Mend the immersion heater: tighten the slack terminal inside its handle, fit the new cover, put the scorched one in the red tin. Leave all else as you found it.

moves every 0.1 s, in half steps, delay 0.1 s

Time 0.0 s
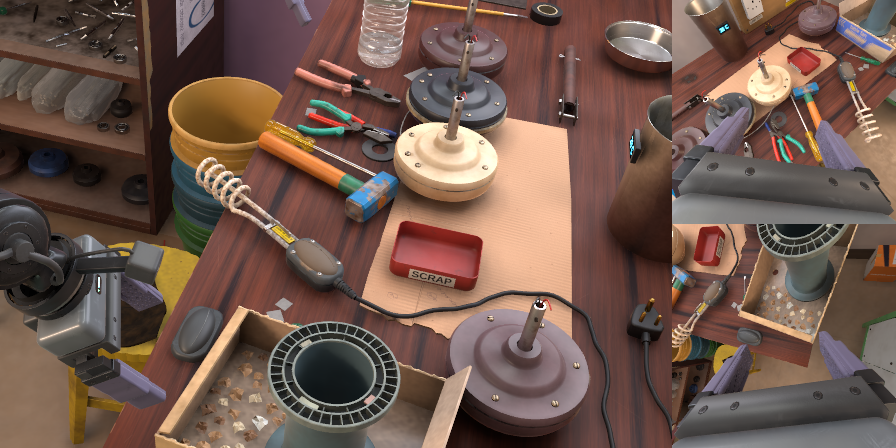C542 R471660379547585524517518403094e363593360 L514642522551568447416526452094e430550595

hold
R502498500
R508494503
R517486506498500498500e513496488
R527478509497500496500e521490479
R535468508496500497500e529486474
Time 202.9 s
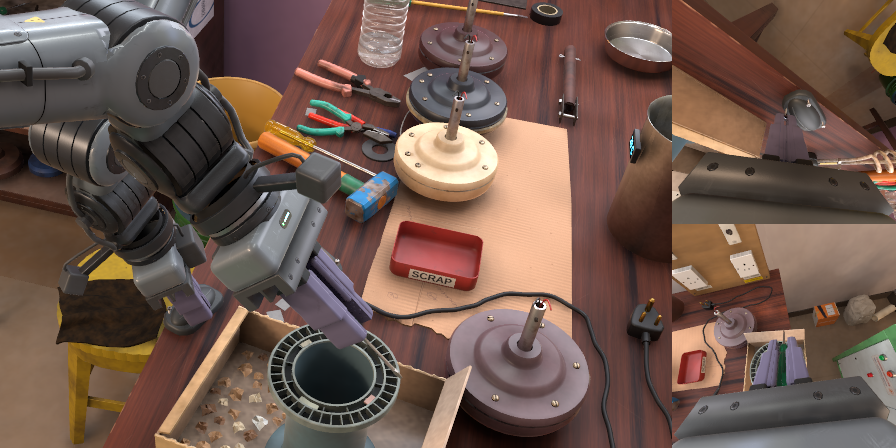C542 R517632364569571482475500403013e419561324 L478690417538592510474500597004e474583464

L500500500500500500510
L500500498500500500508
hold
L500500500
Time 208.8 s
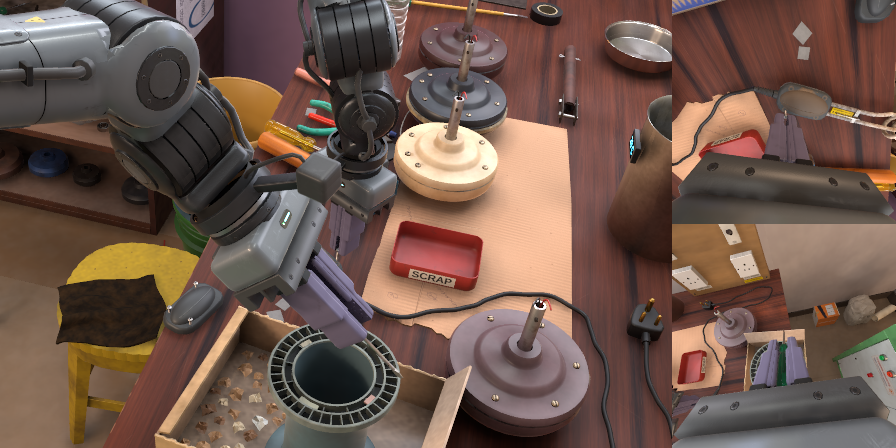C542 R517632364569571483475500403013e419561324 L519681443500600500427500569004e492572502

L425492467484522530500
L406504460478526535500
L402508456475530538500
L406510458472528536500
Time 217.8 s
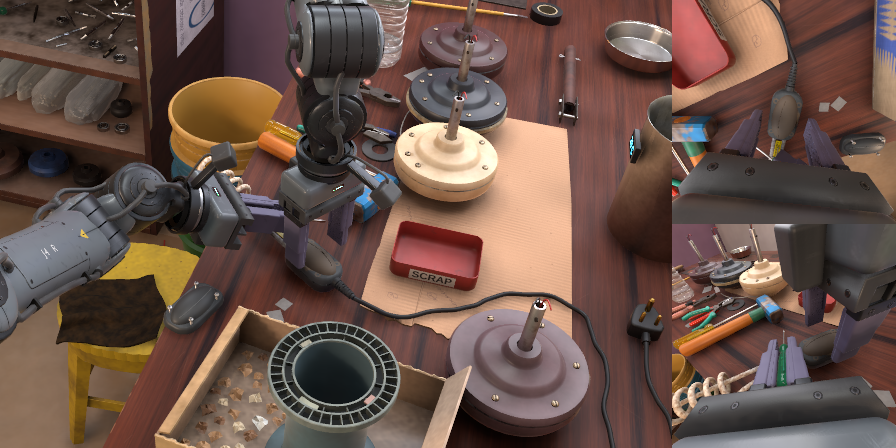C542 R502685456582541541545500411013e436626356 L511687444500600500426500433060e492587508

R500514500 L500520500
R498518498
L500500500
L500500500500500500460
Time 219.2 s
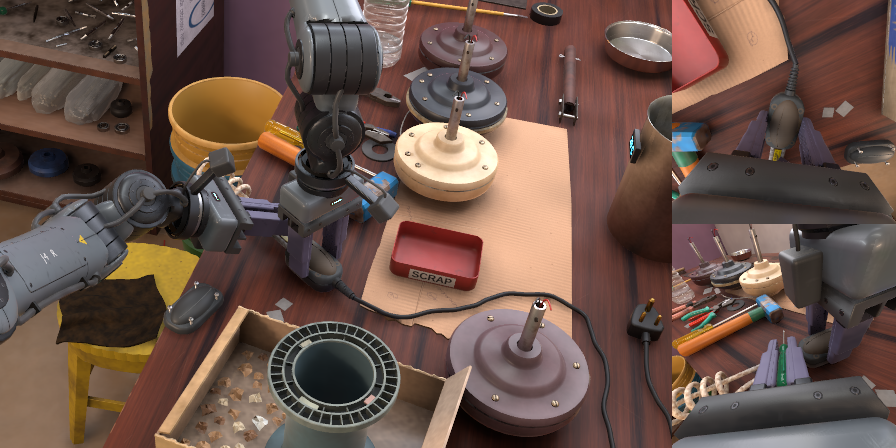C542 R502685456582539541545501411013e435627357 L511691444500600500426500433045e492590507

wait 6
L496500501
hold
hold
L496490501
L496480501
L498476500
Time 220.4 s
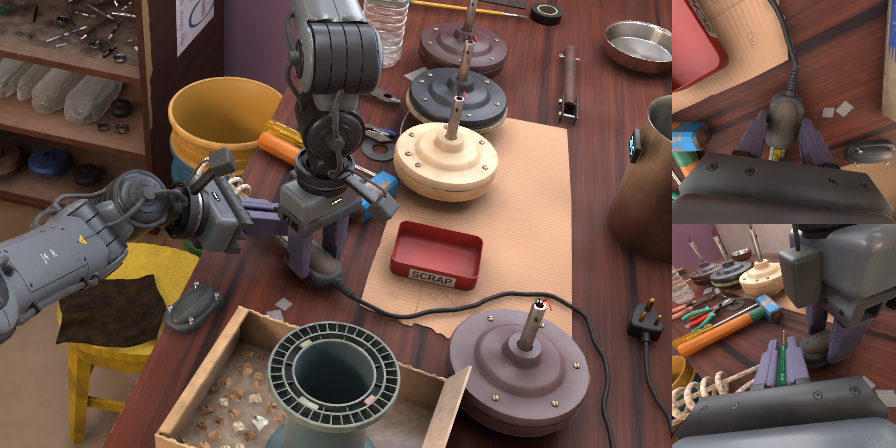C542 R502685456582539542545501411013e435627357 L511691444500600500425500433045e492590507

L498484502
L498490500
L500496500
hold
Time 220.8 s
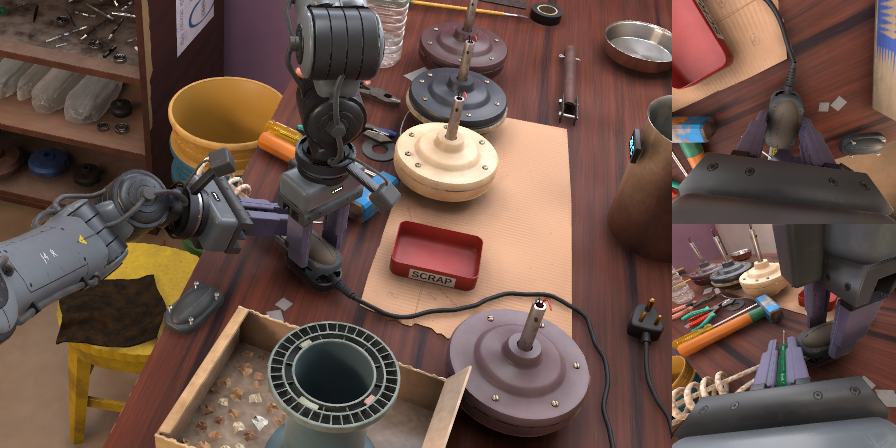C542 R502685456582539542545501411013e435627357 L511686444499600500425499433046e492588508

hold
R496500497 L498492500
R487482492 L498486500
R470466484 L500490500
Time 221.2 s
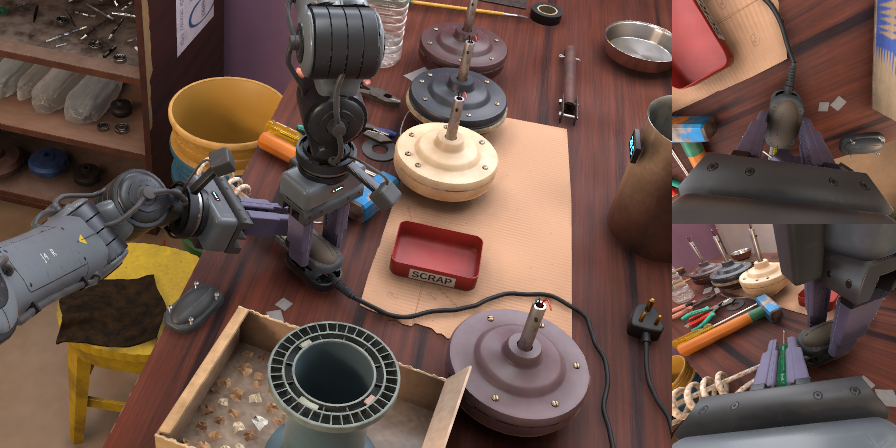C542 R501685456582540541545500411013e435627357 L511686444500600500425500433045e492587508

R454460476e489480465 L500494500
R439458468 L498478502e503476504
R429456463 L499460508e507458505
R427456463 L494468535e505460536
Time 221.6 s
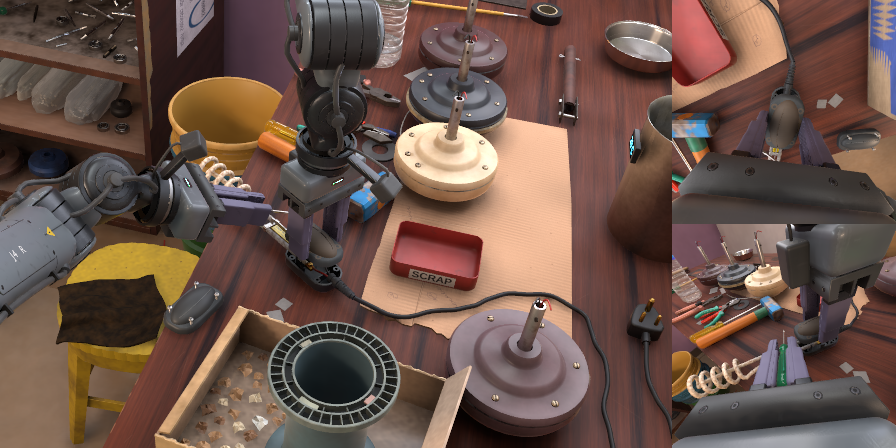C542 R489675450581541541545500411013e431622347 L511681444500600500425500433045e493582510

R433460466 L485490569500498500500e505480568
R449470476 L480506593e501494589
R468482484 L479516602500498500500e494500596
R487492492 L480520597
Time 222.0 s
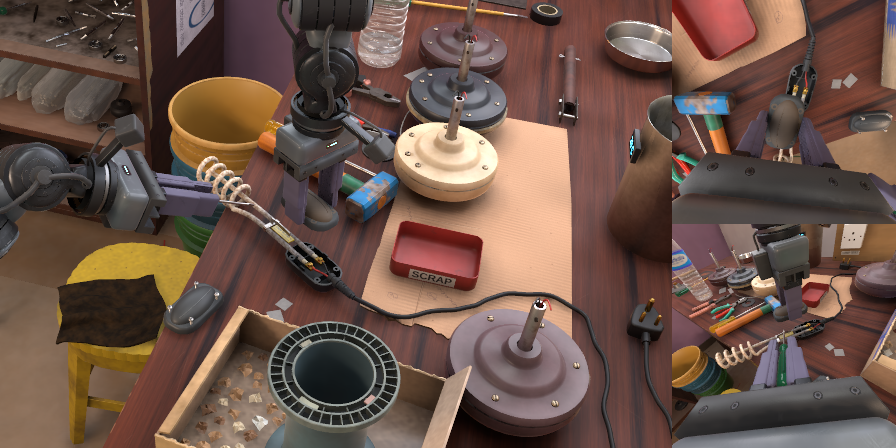C542 R477668444581541541545500411013e425621341 L508679457500600500426500433045e494579522

L483528587500498500500
R500500500 L487542558e488528548
L494554529e492540519
R500500498 L497552508
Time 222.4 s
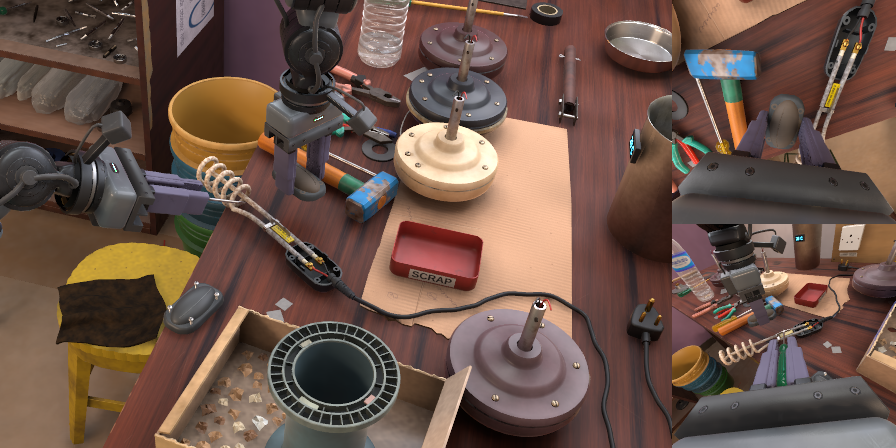C542 R475667443581541541545500411013e424621340 L504687476500600500427500432045e491584540

L500542502502500500500
L502528500
L502518500500500500500
L500508500
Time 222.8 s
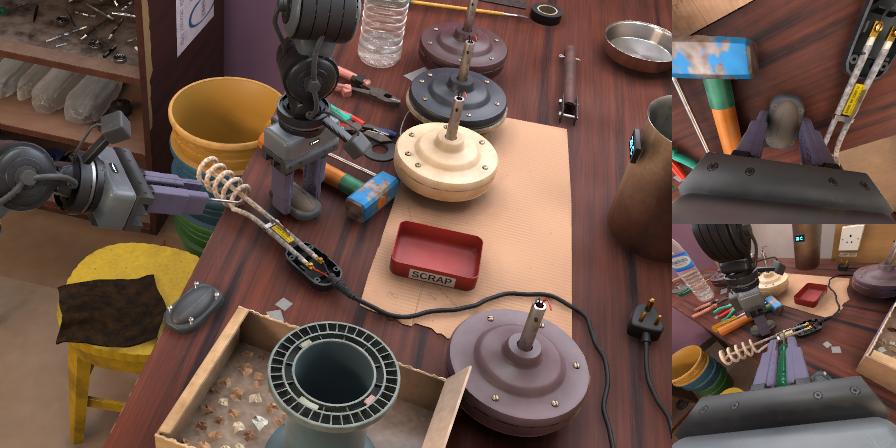C542 R475667443582541541545500411013e424622340 L504695477500600501427500432045e490588538

hold
hold
R512500500489496508500 L500502500500500500511
R526498501477490513500
